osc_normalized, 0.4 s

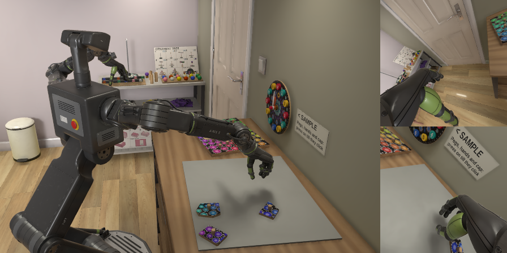R 270 -691 82, 0 1 -100, 90 -44 0, 25, tips 15 26 124, 23 66 125, 6 67 126, -10 40 66, -21 39 59. L 411 269 235, 0 0 -100, -100 0 0, 96, tips 15 12 123, 21 -106 124, 4 -106 125, -13 -107 122, -28 -104 102. Base. Camera -718 -1185 748, 70 59 -40, 64 -77 0

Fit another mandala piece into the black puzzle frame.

[-0.363, -0.448, -0.006, -0.007, -0.002, -0.076, 0.48, 0.000, 0.000, 0.000, 0.000, 0.000, 0.000, 0.000, 0.000, 0.000, 0.000, 0.000, 0.000, 0.000, 0.000, 0.000, -0.002, -0.001, 0.001, 0.000, 0.000, 0.000, -1.00, 0.000, 0.000, 0.000, 0.000, 0.000, 0.000, 0.000, 0.000, 0.000, 0.000, 0.000, 0.000, 0.000, 0.000, 0.000, 0.000, 0.000, 0.000]
